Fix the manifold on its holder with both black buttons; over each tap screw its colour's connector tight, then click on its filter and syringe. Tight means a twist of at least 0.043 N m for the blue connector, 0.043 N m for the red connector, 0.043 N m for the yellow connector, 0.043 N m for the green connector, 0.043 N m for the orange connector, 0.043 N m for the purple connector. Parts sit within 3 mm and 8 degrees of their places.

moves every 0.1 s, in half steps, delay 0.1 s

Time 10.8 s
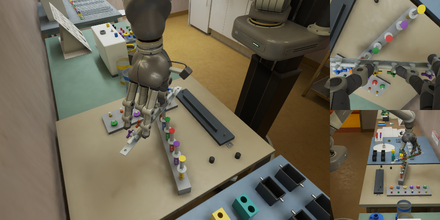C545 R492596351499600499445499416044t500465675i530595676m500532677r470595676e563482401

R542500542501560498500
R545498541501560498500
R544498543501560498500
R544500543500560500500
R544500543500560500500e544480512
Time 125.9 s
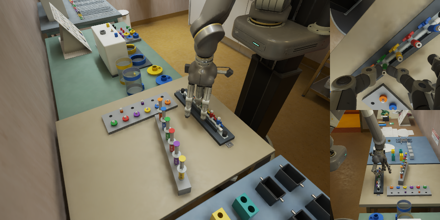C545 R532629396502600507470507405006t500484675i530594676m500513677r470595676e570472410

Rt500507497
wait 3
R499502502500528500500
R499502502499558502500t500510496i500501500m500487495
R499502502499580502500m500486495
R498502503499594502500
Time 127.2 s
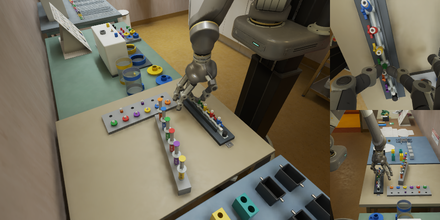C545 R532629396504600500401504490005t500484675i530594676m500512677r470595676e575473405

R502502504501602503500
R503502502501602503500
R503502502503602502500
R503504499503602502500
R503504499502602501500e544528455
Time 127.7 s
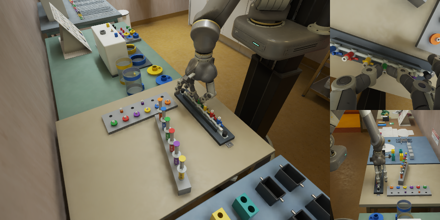C545 R532629397501600499445501584005t500484675i530594676m500512677r470595676e585478394

R504502501500602500500
R503504499500600500500
R504504498500600500500
R504502498500594500500
R504502498500558500500
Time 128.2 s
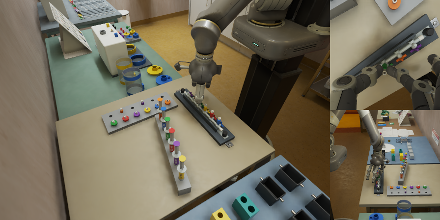C545 R532629397500600500539501592005t500485675i530594676m500513677r470595676e596486384

R502502497501520498500
hold
hold
R500500500500500500500
hold
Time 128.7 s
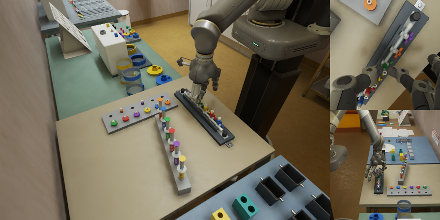C545 R532629397500600500555500584005t500485675i530594676m500513677r470595676e597487383

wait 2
R503502499500498500500t500508497m500487495
R503500499498492499500t500503499m500495498
R503494499498470499500t500499500m500501500
R501490498500444500500t500498500m500502500
R501490498500420500500t500497500m500502500
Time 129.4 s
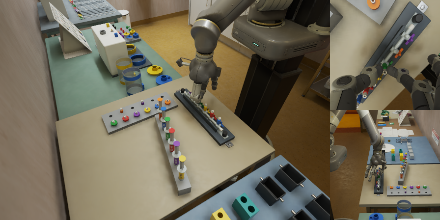C545 R532629397501600500545500589007t500484675i530594676m500514678r470595676e596485384

R500492500500404500500t500498500
R497496501500400500500i500506498m500502500r500506497
R497498501500400500500t500499500i500518491m500502500r500516491
R500498500500400500500t500498500i500520489m500502500r500517491
R500500500500400500500t500498501i500517489r500516490
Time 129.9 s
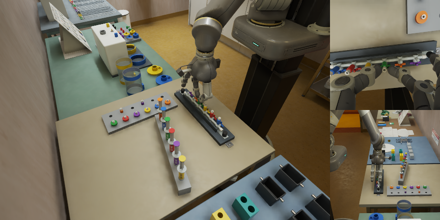C545 R532627396500600500450500587012t500481675i530606671m500517678r470604671e586475397

R500500500498400499500i500513490r500515489e470484531
R500500500498400499500i500510492r500512491
R500500500500400500500m500501500r500508493
R500500500500400500500i500503497r500504497
R499498497500400500500i500501499
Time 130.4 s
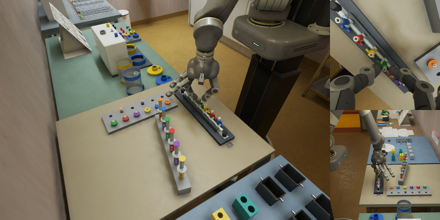C545 R532627396500600500400500506015t500479676i530624658m500518678r470623658e578471407

R500500500500400500500r500501499
R500500500500400500500
R500502500500400500500
R500510500501400498500
R500516500500408500500
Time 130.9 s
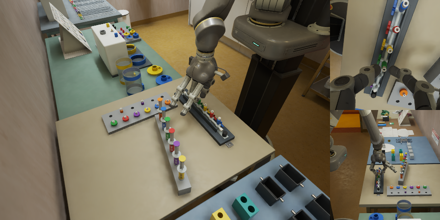C545 R532628396500600500432500426016t500479676i530625657m500518678r470624657e572470413

R501512498500446500500
R502504501500484500500
hold
hold
Rt500504500m500497500
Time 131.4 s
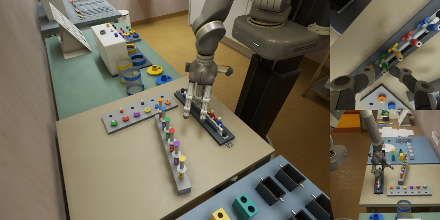C545 R532630396500600500471500404016t500479676i530625657m500518678r470624657e567470415

R500500500500502500500t500505500m500496500
R500498500500504500500t500505500m500496500
R500500500500508500500t500499500m500496500
R500500500500524500500t500502499m500499500
R500500500500546500500t500507497i500497502m500491496r500497502
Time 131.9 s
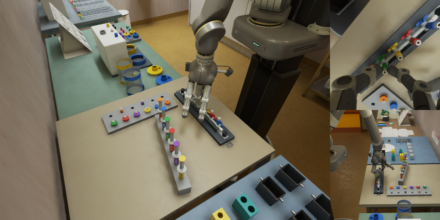C545 R532630396500600500461500408010t500481676i530625657m500515678r470624657e568470415

R500500500500572500500t500514495i500493506m500484493r500493506e521506475
R500500500500592500500t500517493i500493506m500478489r500492506
R500500500500600500500i500492506r500492506
R499500502500602500500i500492506m500478490r500492506
R499500502500602500500i500492506r500492505
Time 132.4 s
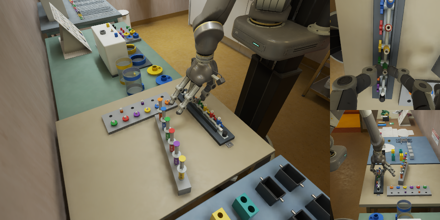C545 R532630396500600500405500470006t500484676i530614665m500514677r470614665e574472407

R500500500500602500500i500492505r500492505
R500500500500602500500i500492505r500492505
R500500500500600500500i500492505r500492504e534514463
R502500501502600501500i500492505r500493504
R502500501502602501500i500493504r500493504
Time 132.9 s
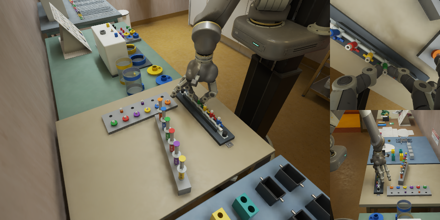C545 R532630396501600500417501556006t500484676i530604672m500514677r470603672e580475400

R499500502500602500500
R499500502500600500500r500494503
R500500500500600500500
R502500501502600501500
R502500501502602501500
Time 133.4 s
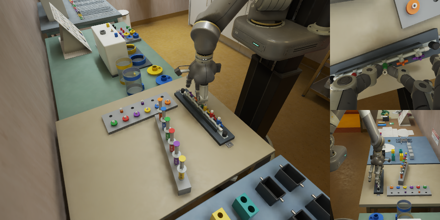C545 R532630396501600500511500599006t500484676i530598675m500514677r470595676e591483388

R502500501499594502500
R502500501500556500500
R500500500500518500500
hold
hold
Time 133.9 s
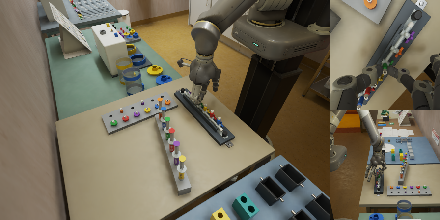C545 R532630396500600499554500584006t500484676i530598675m500514677r470595676e596487383

Rt500511496i500499500m500483493
R499498502500492500500t500504499m500494498
R499492502500470500500t500499500i500501500m500501500e498488511
R500486500500444500500t500498500i500501500m500502500
R502488501500422500500t500497499m500502499
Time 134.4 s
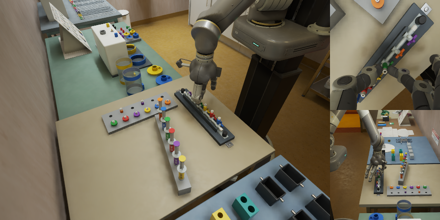C545 R532629396500600499533500594009t500483676i530599675m500515678r470595676e595484386

R499492502500406500500t500497500i500501499m500502500r500502499
R497496501500400500500i500513492m500502500r500514493
R498498499500400500500t500498500i500516490r500520489
R500500500500400500500i500516489
R500500500500400500500t500499500i500514489m500501500r500515489
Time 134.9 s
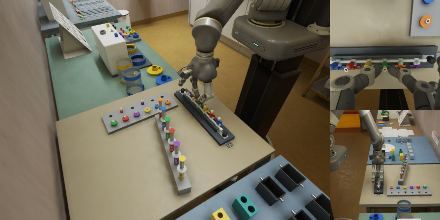C545 R532628396500600500442500582014t500480676i530613666m500517677r470612667e585476397

R500500500500400500500i500511492r500511491
R500498500500400500500r500509493
R500498500500400500500i500504497r500505496
R500500500500400500500
R500500500501400498500e479494522
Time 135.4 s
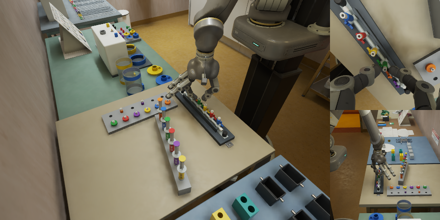C545 R532628396500600500400500506015t500480676i530625657m500518677r470624657e579472405

R501500498501400498500
R501500498500400500500
R500500500500400500500
R500510500500402500500
R500516500500408500500
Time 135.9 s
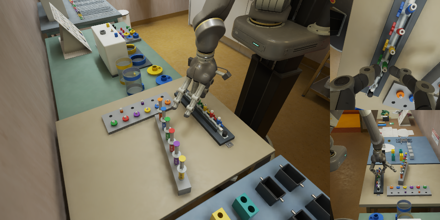C545 R532628396500600501440500420015t500480676i530625657m500518677r470624657e572470413

R500512500500444500500
hold
hold
hold
Rt500504500m500497500
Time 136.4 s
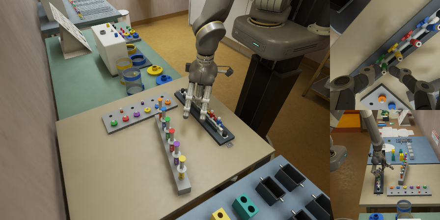C545 R532630396499600500470500405015t500479676i530625657m500518677r470624657e568471415

R500500500500502500500
R500500500500504500500t500505500m500496500
R500500500500508500500t500499500m500496500
R500500500500524500500t500501500m500499500
R500500500500546500500t500506498i500498502m500492497r500497502
R499502502500572500500t500513495i500494505m500484493r500493506
